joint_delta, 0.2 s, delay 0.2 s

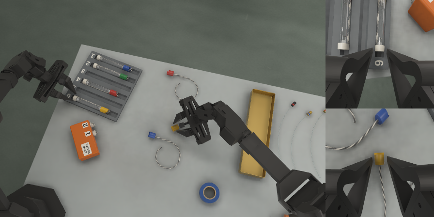R joints 49 58 40 25 62 91, 437 72 844, -4 52 -86, 77 56 30, 27. L joints -12 28 94 29 73 53, 477 462 849, -10 -49 -87, -98 21 -1, 26. Camera 130 64 1785, 36 7 -93, 19 -98 0

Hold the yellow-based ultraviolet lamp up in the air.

R503517477493503506500 L504506508505489497500
